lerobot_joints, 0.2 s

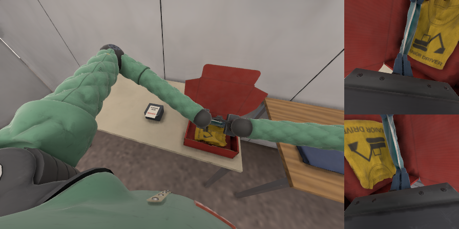R joints 84 53 -113 134 24 -68 8, 636 -162 137, 65 12 -75, 76 0 65, 2. L joints 89 26 -116 127 30 -77 24, 636 -35 138, 65 -12 -75, -76 0 -65, 2. Torso joints 756. Base. Head 17 49. Camera 139 21 712, 62 20 -76, 29 -96 0
{"right_j1.pos": 83.9, "right_j2.pos": 53.1, "right_j3.pos": -112.6, "right_j4.pos": 134.4, "right_j5.pos": 23.6, "right_j6.pos": -68.1, "right_j7.pos": 7.9, "right_grip.pos": 2, "left_j1.pos": 89.2, "left_j2.pos": 26.1, "left_j3.pos": -115.9, "left_j4.pos": 126.9, "left_j5.pos": 30.0, "left_j6.pos": -77.4, "left_j7.pos": 24.2, "left_grip.pos": 2, "t1.pos": 756.0, "forward.pos": 0.0, "left.pos": 0.0, "turn_left.pos": 0.0, "pan.pos": 17.2, "tilt.pos": 48.7}

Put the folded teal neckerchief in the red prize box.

{"right_j1.pos": 83.0, "right_j2.pos": 53.3, "right_j3.pos": -112.8, "right_j4.pos": 134.8, "right_j5.pos": 23.5, "right_j6.pos": -68.1, "right_j7.pos": 8.2, "right_grip.pos": 3, "left_j1.pos": 88.1, "left_j2.pos": 26.0, "left_j3.pos": -116.0, "left_j4.pos": 127.4, "left_j5.pos": 29.8, "left_j6.pos": -77.7, "left_j7.pos": 24.8, "left_grip.pos": 3, "t1.pos": 756.0, "forward.pos": 0.0, "left.pos": 0.0, "turn_left.pos": 0.0, "pan.pos": 17.0, "tilt.pos": 48.7}
